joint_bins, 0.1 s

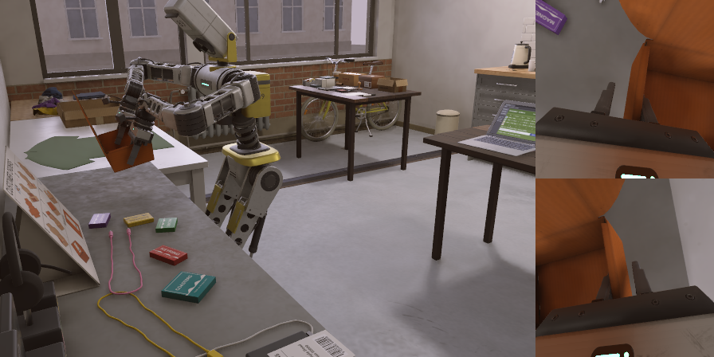R joints 101 50 -106 126 -114 73 -98, 432 -166 146, 42 1 -91, -1 -100 -2, 26. L joints 77 34 -84 120 56 -88 83, 435 76 129, 42 -7 -90, -3 -100 6, 34. Torso joints 402. Base. Camera 713 1693 563, -43 -85 -31, -89 46 -2

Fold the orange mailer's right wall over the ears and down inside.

120 126 125 125 117 122 132 59 124 128 124 125 120 131 127 77 128 128 128 128
